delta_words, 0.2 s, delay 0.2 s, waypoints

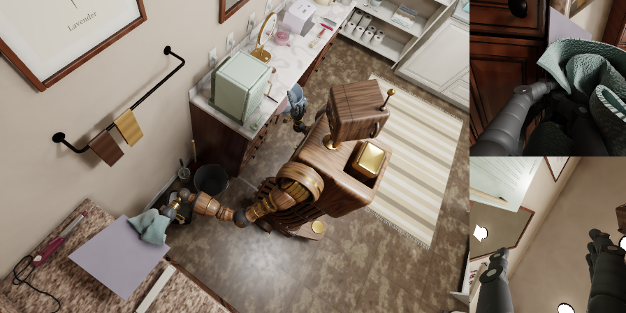R 451 1048 863, -41 -90 17, 29 -31 -91, 126, tips 0 -75 145, 23 74 147, 0 74 147, -23 74 147. L -280 1277 159, -55 -1 -84, 0 -100 1, 0, tips 0 3 143, 23 13 140, 0 -9 148, -23 -4 147. Camera 2105, 9 90 42, 99 -10 0

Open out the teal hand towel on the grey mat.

R left 1 tipaway 0t500500500i500500500m500500500r500500500 L left 2 up 8 near 3 tipaway 0t500476483i500502499m500522490r500518491
